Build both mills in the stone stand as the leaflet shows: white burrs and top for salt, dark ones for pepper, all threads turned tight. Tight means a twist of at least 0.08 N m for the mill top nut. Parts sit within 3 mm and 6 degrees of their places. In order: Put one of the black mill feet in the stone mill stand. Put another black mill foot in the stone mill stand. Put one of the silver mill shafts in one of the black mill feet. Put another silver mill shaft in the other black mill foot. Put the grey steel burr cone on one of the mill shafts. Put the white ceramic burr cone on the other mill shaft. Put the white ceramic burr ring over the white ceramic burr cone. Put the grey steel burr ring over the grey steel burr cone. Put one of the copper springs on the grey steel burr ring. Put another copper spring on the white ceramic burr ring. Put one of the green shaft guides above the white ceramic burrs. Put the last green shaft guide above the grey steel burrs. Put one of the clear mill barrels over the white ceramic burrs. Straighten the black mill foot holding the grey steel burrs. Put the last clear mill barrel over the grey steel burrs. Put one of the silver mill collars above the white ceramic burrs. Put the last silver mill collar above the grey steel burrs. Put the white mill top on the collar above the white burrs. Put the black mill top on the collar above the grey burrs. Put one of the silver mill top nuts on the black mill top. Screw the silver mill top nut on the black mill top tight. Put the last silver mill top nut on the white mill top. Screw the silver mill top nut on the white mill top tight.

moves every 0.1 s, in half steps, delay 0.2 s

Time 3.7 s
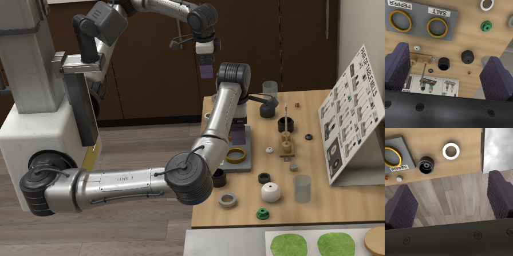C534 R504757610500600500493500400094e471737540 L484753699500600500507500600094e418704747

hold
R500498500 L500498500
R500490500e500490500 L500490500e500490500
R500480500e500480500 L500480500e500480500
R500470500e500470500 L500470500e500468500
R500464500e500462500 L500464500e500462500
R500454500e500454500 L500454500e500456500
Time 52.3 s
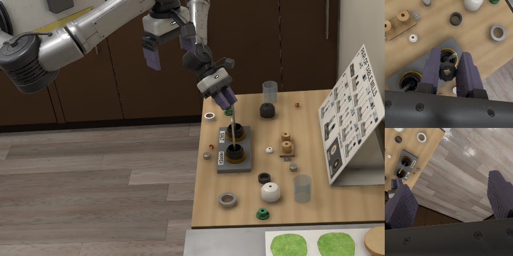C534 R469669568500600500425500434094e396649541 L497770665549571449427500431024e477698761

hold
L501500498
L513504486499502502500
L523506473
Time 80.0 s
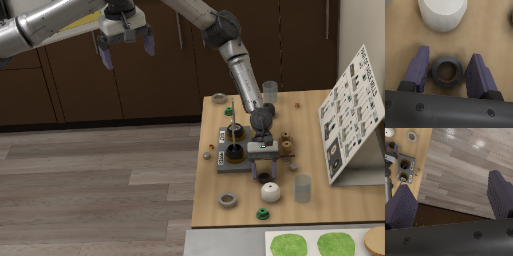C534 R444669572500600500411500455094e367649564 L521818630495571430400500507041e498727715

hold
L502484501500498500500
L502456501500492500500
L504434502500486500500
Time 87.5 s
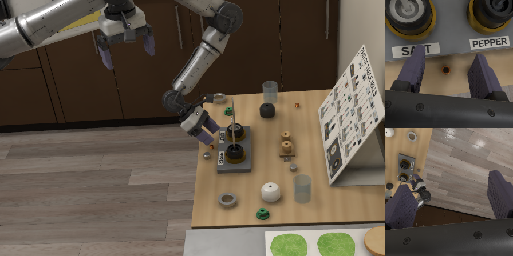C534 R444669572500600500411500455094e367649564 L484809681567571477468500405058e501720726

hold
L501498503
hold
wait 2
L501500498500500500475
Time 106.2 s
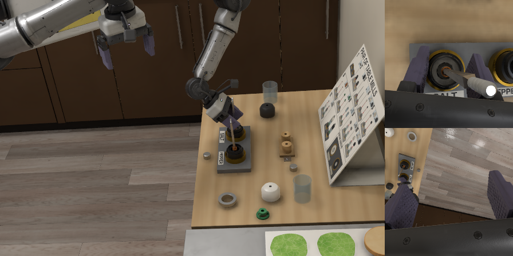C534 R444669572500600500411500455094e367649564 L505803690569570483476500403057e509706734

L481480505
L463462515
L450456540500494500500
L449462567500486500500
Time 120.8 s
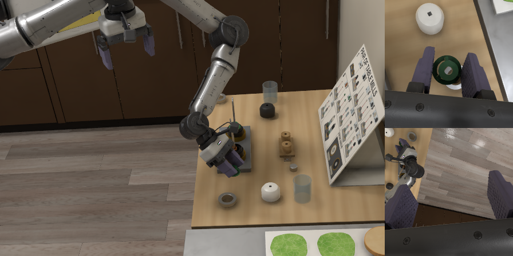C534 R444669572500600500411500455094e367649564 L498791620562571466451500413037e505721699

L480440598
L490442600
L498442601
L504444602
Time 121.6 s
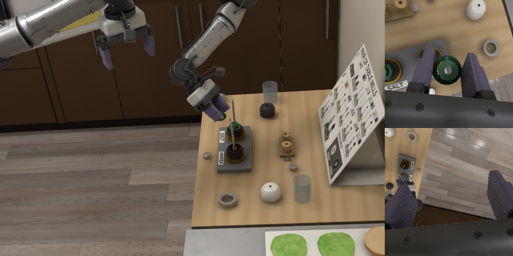C534 R444669572500600500411500455094e367649564 L494769660562571466452500412037e516699728

hold
hold
hold
hold
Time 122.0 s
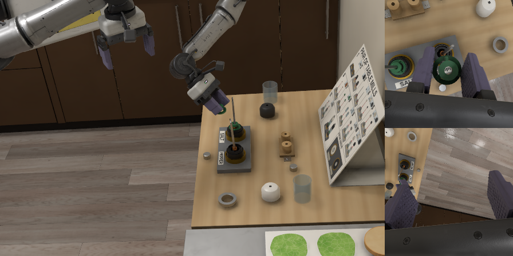C534 R444669572500600500411500455094e367649564 L494770664562571466452500412037e516697730

L516504487499500502500
L530508476
L537508470499500502500
L531510474499500502500
L520514485499500502500
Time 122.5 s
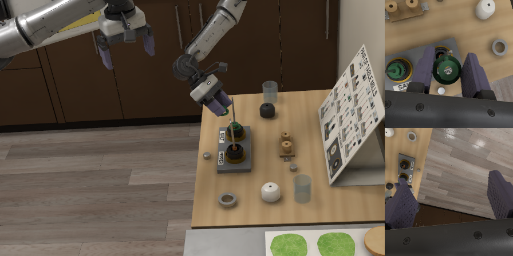C534 R444669572500600500411500455094e367649564 L498771661562571466452499412037e516697729

L509518495
L500520500
L499522502
L499522502
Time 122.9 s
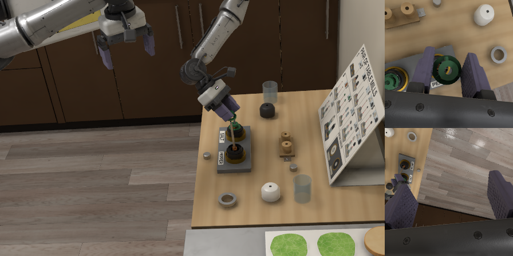C534 R444669572500600500411500455094e367649564 L501774658561571465452499412037e516698728

L499522502
L500524500
L502530501
L502548501e490522487
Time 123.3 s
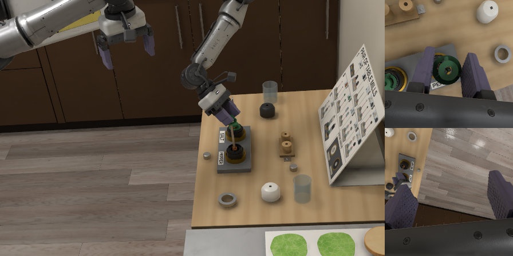C534 R444669572500600500411500455094e367649564 L501779659561571465452499412037e515700728

L503568503
L503584503
L502588505
L500576504
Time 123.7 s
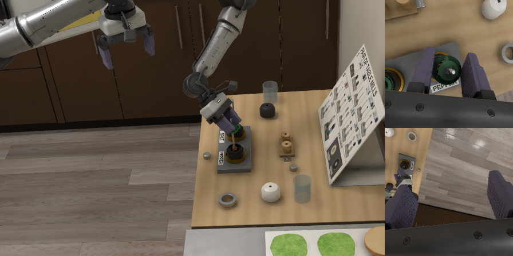C534 R444669572500600500411500455094e367649564 L502790659561571465452499412037e512707725

L501556503
L501530503
hold
hold
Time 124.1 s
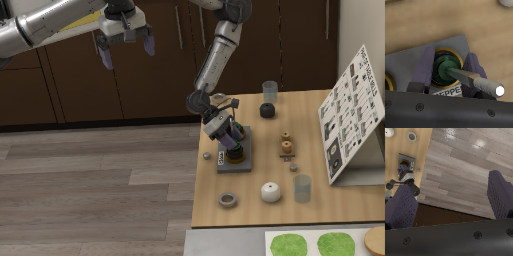C534 R444669572500600500411500455094e367649564 L502804659561571465452499412037e508714723

hold
L500500500500500500500
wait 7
L500500500500500500540
L500500500500500500540
L500500500500500500540
L500500500500500500540
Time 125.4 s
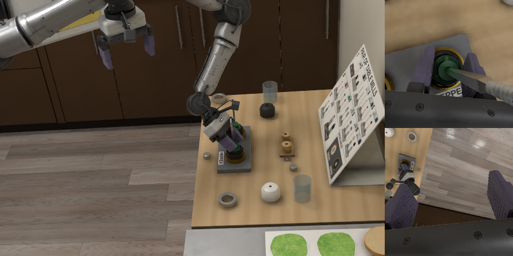C534 R444669572500600500411500455094e367649564 L502804659561571465452498412037e508714723

L500500500500500500538
L502502505
hold
hold
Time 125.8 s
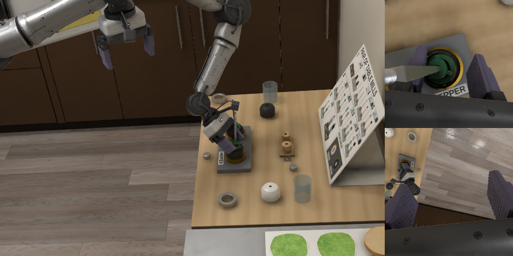C534 R444669572500600500411500455094e367649564 L502804659561571465452498412064e508714723

hold
hold
L497494503
L482478512
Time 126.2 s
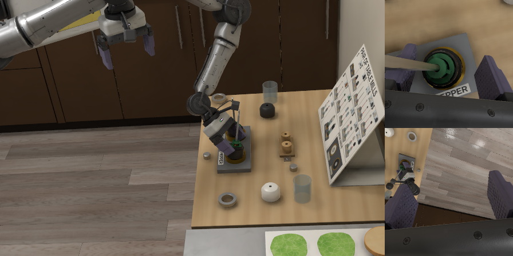C534 R444669572500600500411500455094e367649564 L502804659561571465452498412078e508714723

L466460524502498501500
L448442539502496501500
L445432552501492498500
L451434573501492498500
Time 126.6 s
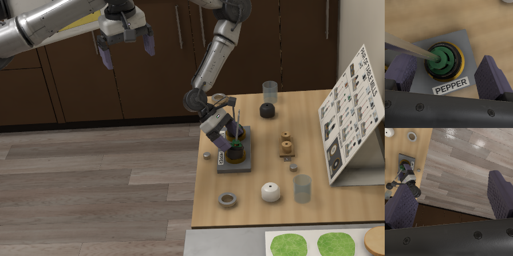C534 R444669572500600500411500455094e367649564 L497799663561572466453498412078e509711726

L465444587500490500500
L484460602500490500500
L499478608500490500500
L515492613501490498500
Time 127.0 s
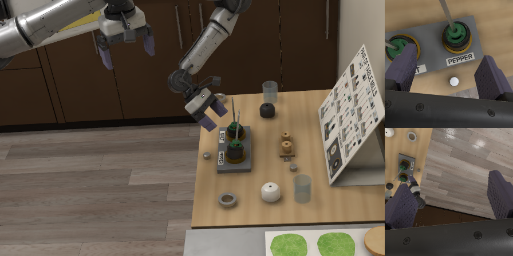C534 R444669572500600500411500455094e367649564 L488786678563572470458499409078e510703735

L524500611501490498500
L534504608500492500500
L545506604500492500500
L554506602501490498500
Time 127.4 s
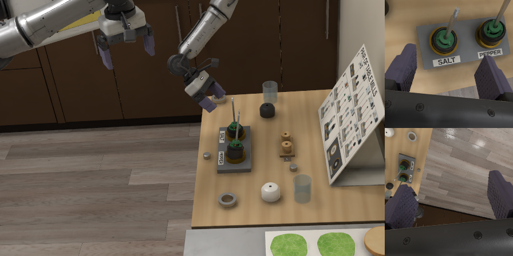C534 R444669572500600500411500455094e367649564 L491785701565571474464499407078e512693743

L560506598501490498500
L564506593500490500500
L573504588500490500500
L580504582502490501500
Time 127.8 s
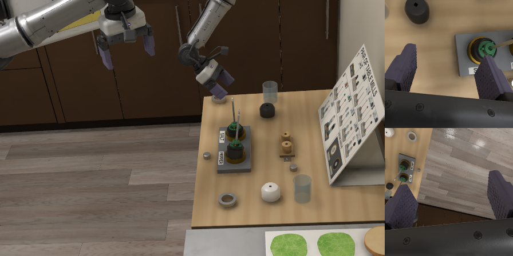C534 R444669572500600500411500455094e367649564 L502786721567571478470499405078e514684746

L582506577503490499500
L586510574501490498500
L586516568500490500500
L590526558502490501500
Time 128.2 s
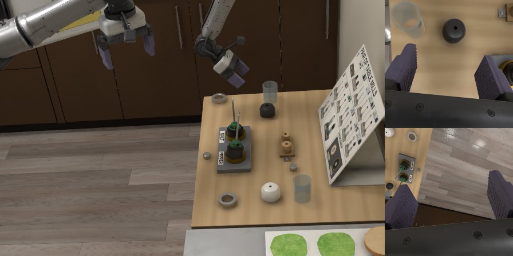C534 R444669572500600500411500455094e367649564 L519787738569571483477500403078e515677747

L590536543502490501500
L573544523
L555542504500496500500
L528528497
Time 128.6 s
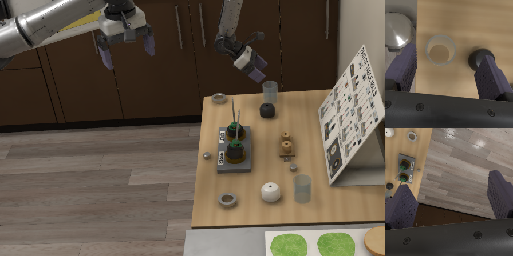C534 R444669572500600500411500455094e367649564 L537793749569571488483500401078e514680747

hold
L500500500
hold
hold
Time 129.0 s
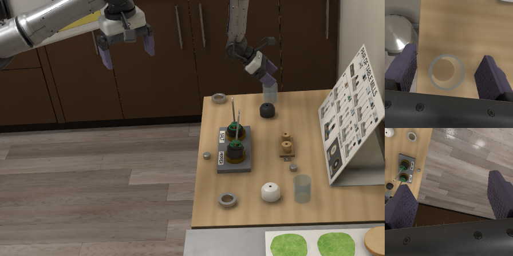C534 R444669572500600500411500455094e367649564 L542798749569571489484500401078e514684747

L498504499
L498526499e494528493
L497550497
L496562494
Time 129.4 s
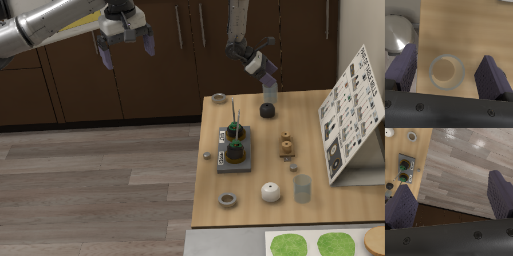C534 R444669572500600500411500455094e367649564 L542799750570571489484500401078e513685746

L494554498
L498532499501500498500
hold
hold
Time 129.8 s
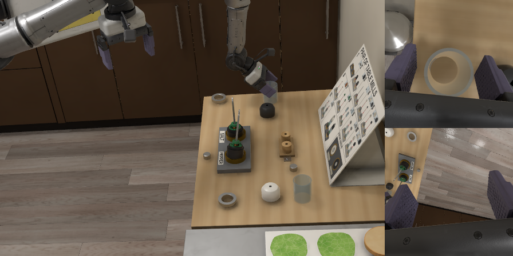C534 R444669572500600500411500455094e367649564 L541810749570571489484500401078e509696745

hold
hold
L500500500500500500467
hold
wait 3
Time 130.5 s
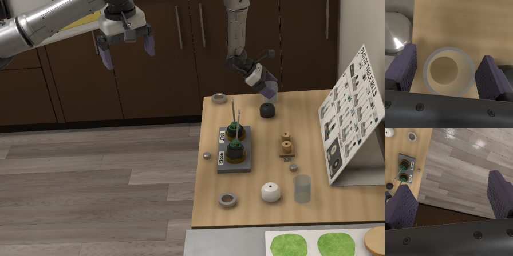C534 R444669572500600500411500455094e367649564 L541810749570571489484500401078e509696745

hold
hold
hold
L500496500
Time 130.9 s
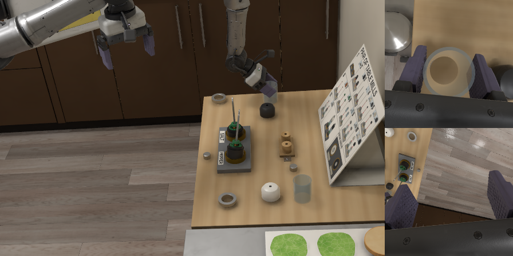C534 R444669572500600500411500455094e367649564 L541810749570571489484500401055e509696745

L497474497
L495448491
L486426472
L472420453
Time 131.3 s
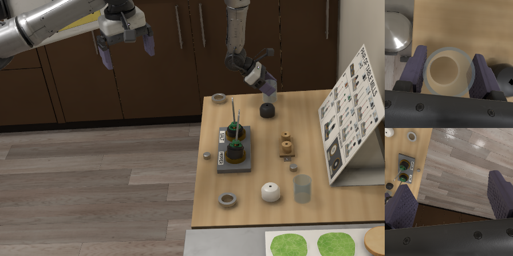C534 R444669572500600500411500455094e367649564 L541805748570571489484500401055e511691746

L461420438
L460422435
L459422432
L459424432
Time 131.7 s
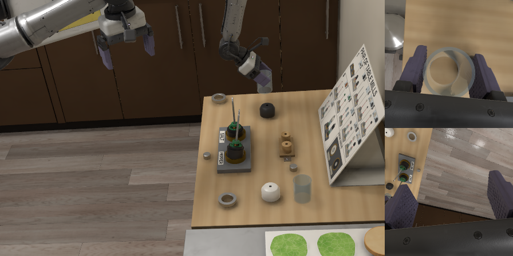C534 R444669572500600500411500455094e367649564 L534789737570571489484501401055e517676745

L458428430
L455432426
L453436423
L452442420
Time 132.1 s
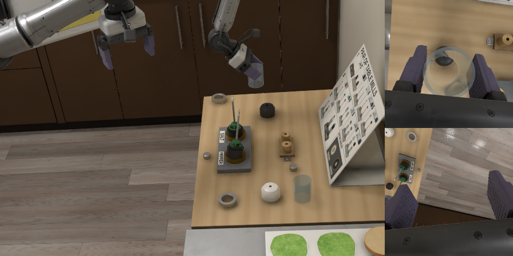C534 R444669572500600500411500455094e367649564 L525773723570571489484501401055e519665744

L449450417
L446458414
L445466411
L448472414
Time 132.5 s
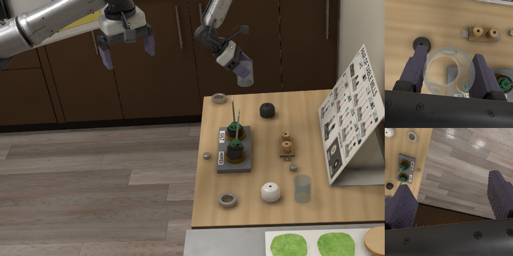C534 R444669572500600500411500455094e367649564 L515762706570571489484500401055e519664743

L455494428
L468516449
L483520473
L495508491
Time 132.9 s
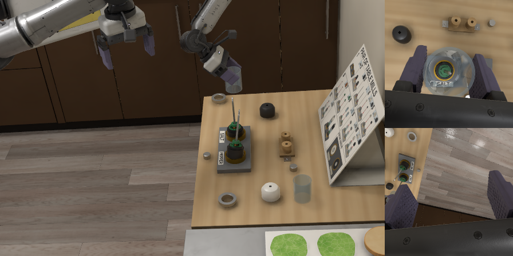C534 R444669572500600500411500455094e367649564 L506761691570571489484500401055e519676741

hold
hold
L500524500
L502550501
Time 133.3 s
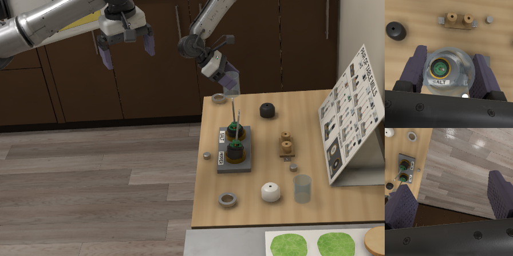C534 R444669572500600500411500455094e367649564 L505762690570571489484500401055e518678740

L499574502
L499582502e486560487
L499588502e485562485
L501586498
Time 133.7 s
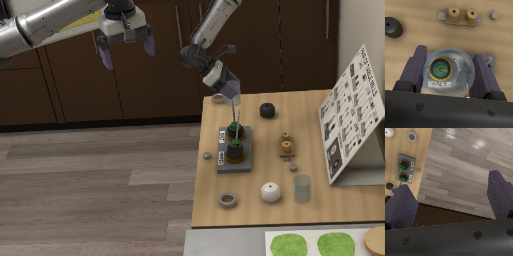C534 R444669572500600500411500455094e367649564 L506775690570570489484500401055e516688739

L498580499
L497568501
L499550502
L500532500
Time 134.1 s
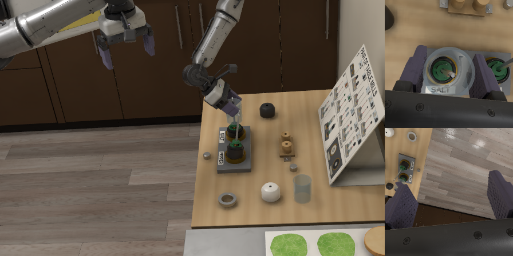C534 R444669572500600500411500455094e367649564 L505792690570570489484500401055e512700736

L500522500
L500518500
L500512500
hold
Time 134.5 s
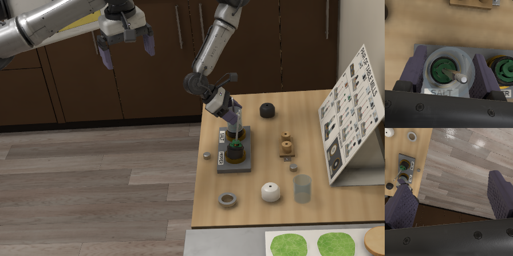C534 R444669572500600500411500455094e367649564 L505797690570571489484500401055e510704736

hold
hold
L498500499
hold
hold
L500500500
L500500500500500500523
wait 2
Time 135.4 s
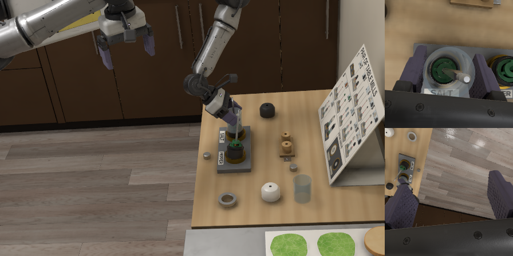C534 R444669572500600500411500455094e367649564 L505797690570570489484500401055e510704735

hold
hold
hold
hold
hold
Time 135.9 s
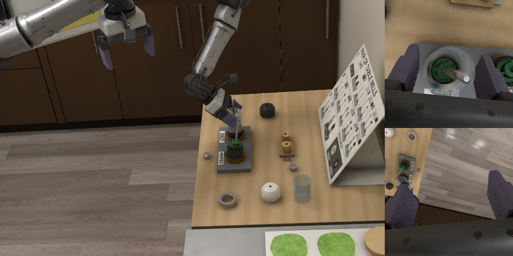C534 R444669572500600500411500455094e367649564 L505797690570570489484500401078e510704735

hold
L488488502
L472472503
L457460503498494499500
L451456497493486495500
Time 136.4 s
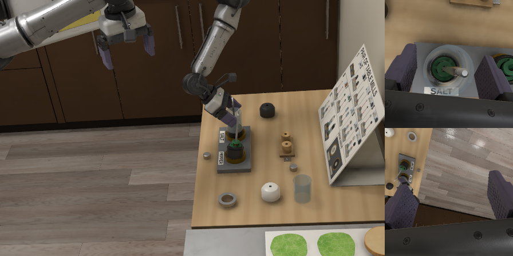C534 R444669572500600500411500455094e367649564 L503795690570571489484500401078e510703736

L451466477490480493500
L458482456488476493500
L470500439488476493500
L482512431489476491500
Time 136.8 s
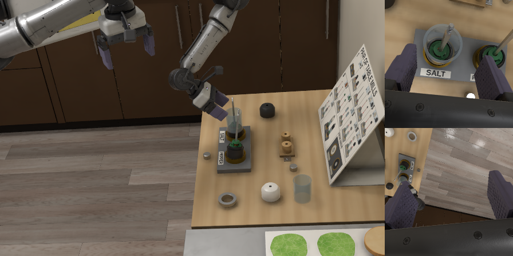C534 R444669572500600500411500455094e367649564 L493788686574567494496495400078e507709735

L490518432490476493500
L492522431490476493500
L495526435489476495500
L499530436489476495500
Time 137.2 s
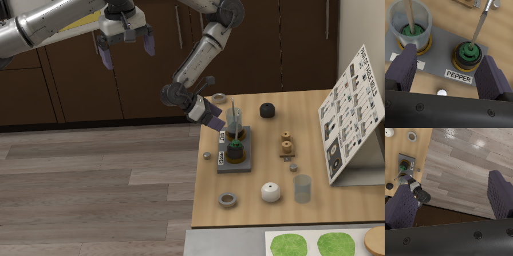C534 R444669572500600500411500455094e367649564 L491791673577563502513487402078e500721726

L512530453491478496500
L520528469493482497500
L518520488496490498500
hold
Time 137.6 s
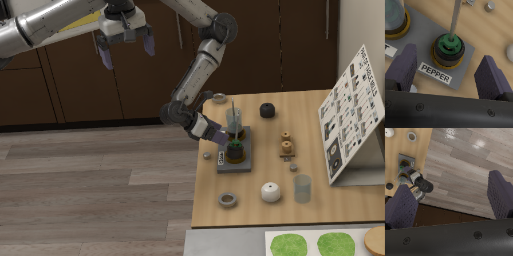C534 R444669572500600500411500455094e367649564 L493797662578561510528480406078e495729718

hold
L500500500
hold
L516514503
L539534506498500499500
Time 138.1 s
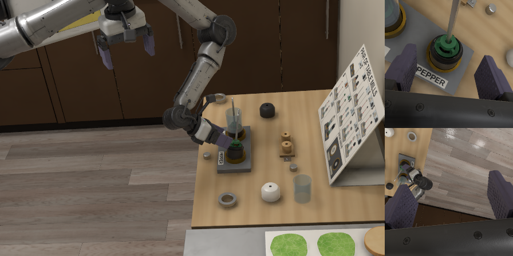C534 R444669572500600500411500455094e367649564 L494798662578561511529479407078e494730718

L553544508
L551542507497500501500
L533528503
L514512502
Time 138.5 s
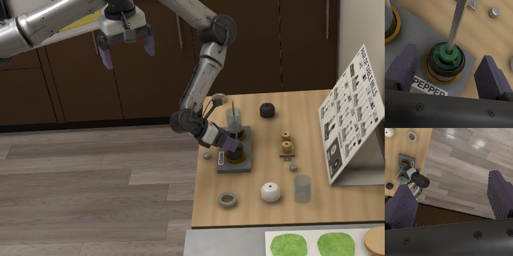C534 R444669572500600500411500455094e367649564 L501805663579561511529479407078e495729718

hold
L500500500
L500500500500500500467
hold
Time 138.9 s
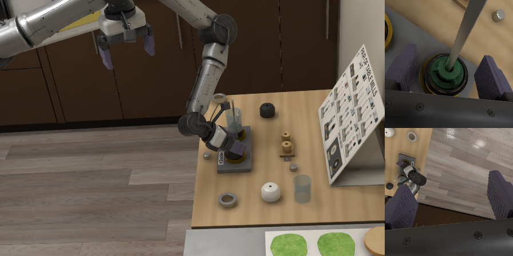C534 R444669572500600500411500455094e367649564 L504808663578561510529478407078e495729718

hold
L500500500
hold
hold
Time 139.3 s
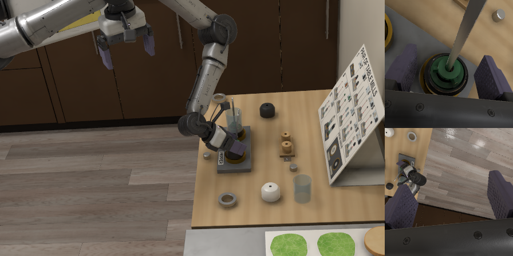C534 R444669572500600500411500455094e367649564 L504808663578561510529478407068e495729718

hold
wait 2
L500498500
L501494498
L501492498505500498500
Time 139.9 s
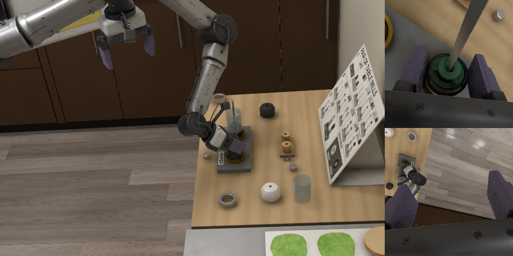C534 R444669572500600500411500455094e367649564 L504808664578561510529478407055e495729718

L499490497511500494500
L497490497516500489500
L495490496520500489500
L498490495523500488500
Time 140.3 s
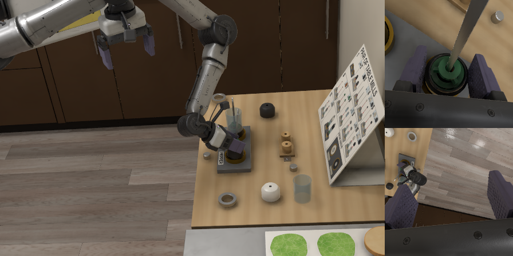C534 R444669572500600500411500455094e367649564 L504806663580558514529483406055e494730716

L498490495523500488500
L498492495521500487500e493508471
L497496497517500490500
L499498497511500494500
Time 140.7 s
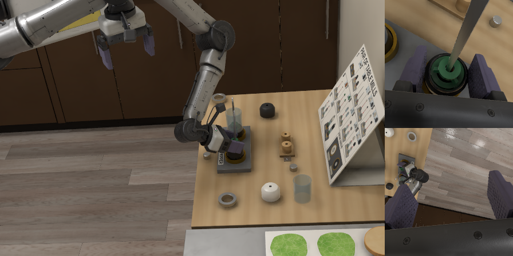C534 R444669572500600500411500455094e367649564 L504804662585548522528496404055e492732711

L498500499
hold
hold
L502502501
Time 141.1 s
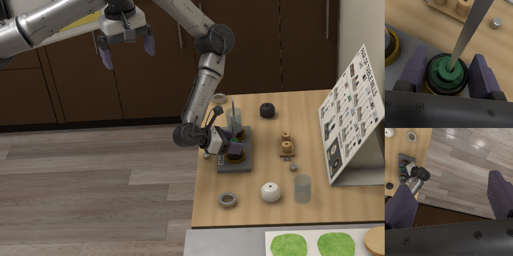C534 R444669572500600500411500455094e367649564 L503804662586545525528500404055e492733708

L502506501502500501500
L502512501
L500516500
L500516500
L500514500
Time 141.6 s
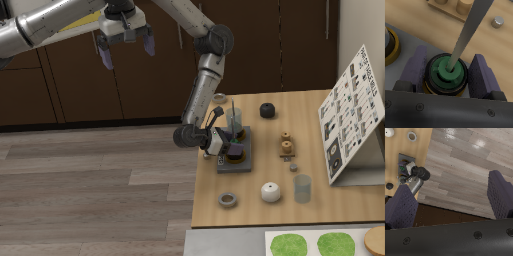C534 R444669572500600500411500455094e367649564 L504806662586545525528501404055e491734708

L500510500
hold
hold
L500500500
